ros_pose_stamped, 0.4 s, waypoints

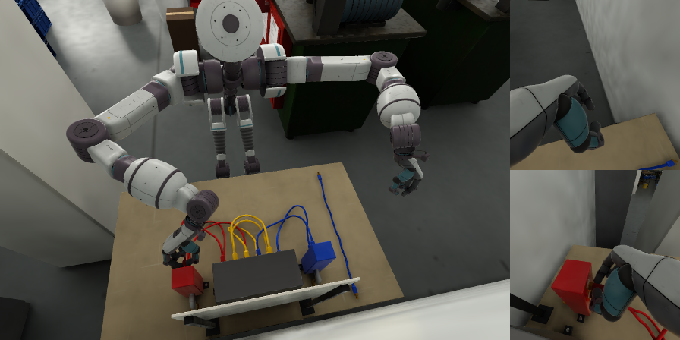R 838 -276 168, 50 8 -86, -7 -99 -13, 1, tips 22 42 132, 27 72 136, 9 56 78. L 733 573 221, 48 -37 -80, 0 -91 42, 16, tips 24 -33 133, 25 -84 135, 9 -54 93. Base. Camera 1072 -98 1069, -54 13 -83, 19 98 3
right_pose: {position: {x: 0.8377, y: -0.2764, z: 0.1684}, orientation: {x: -0.963, y: 0.053, z: -0.259, w: 0.054}}
right_gripper: {position: 0.0013}
right_thumb: {thumb_x: 0.0217, thumb_y: 0.0421, thumb_z: 0.1323}
right_index: {index_x: 0.0270, index_y: 0.0716, index_z: 0.1358}
right_middle: {middle_x: 0.0089, middle_y: 0.0558, middle_z: 0.0785}
left_pose: {position: {x: 0.7332, y: 0.5731, z: 0.2210}, orientation: {x: 0.946, y: 0.052, z: 0.242, w: 0.207}}
left_gripper: {position: 0.0157}
left_thumb: {thumb_x: 0.0241, thumb_y: -0.0329, thumb_z: 0.1334}
left_index: {index_x: 0.0255, index_y: -0.0837, index_z: 0.1353}
left_middle: {middle_x: 0.0087, middle_y: -0.0542, middle_z: 0.0929}
base: {forward: 0.0000, left: 0.0000, turn_left: 0.000}

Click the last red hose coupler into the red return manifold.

right_pose: {position: {x: 0.8352, y: -0.2760, z: 0.1679}, orientation: {x: -0.963, y: 0.054, z: -0.257, w: 0.054}}
right_gripper: {position: 0.0005}
right_thumb: {thumb_x: 0.0270, thumb_y: 0.0602, thumb_z: 0.1235}
right_index: {index_x: 0.0310, index_y: 0.0525, index_z: 0.1235}
right_middle: {middle_x: 0.0089, middle_y: 0.0552, middle_z: 0.0791}
left_pose: {position: {x: 0.7347, y: 0.5724, z: 0.2200}, orientation: {x: 0.948, y: 0.053, z: 0.240, w: 0.204}}
left_gripper: {position: 0.0164}
left_thumb: {thumb_x: 0.0236, thumb_y: -0.0320, thumb_z: 0.1333}
left_index: {index_x: 0.0255, index_y: -0.0835, index_z: 0.1352}
left_middle: {middle_x: 0.0087, middle_y: -0.0541, middle_z: 0.0915}
base: {forward: -0.0002, left: 0.0000, turn_left: -0.001}
